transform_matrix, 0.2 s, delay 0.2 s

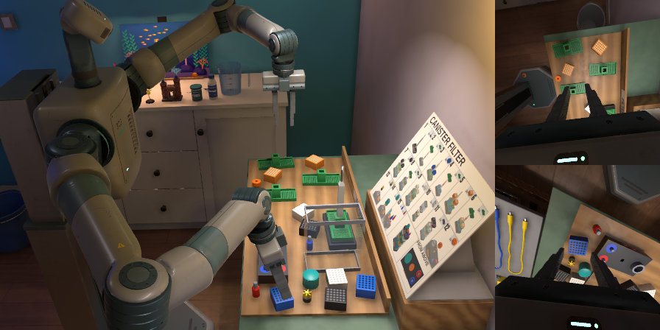R 531 -300 881, 23 6 -97, -26 96 0, 67. L 566 240 1050, 0 0 -100, 100 1 0, 38. Base. Camera 513 -1119 1720, -5 85 -52, 100 2 -5
right matrix: -0.937 -0.263 0.232 0.531 -0.255 0.965 0.065 -0.300 -0.240 0.001 -0.971 0.881; gripper: 0.067
left matrix: -0.009 1.000 0.001 0.566 1.000 0.009 0.001 0.240 0.001 0.001 -1.000 1.050; gripper: 0.038
base: 0.000 0.000 0.000

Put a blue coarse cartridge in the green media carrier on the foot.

right matrix: -0.937 -0.263 0.231 0.532 -0.255 0.965 0.065 -0.300 -0.240 0.002 -0.971 0.842
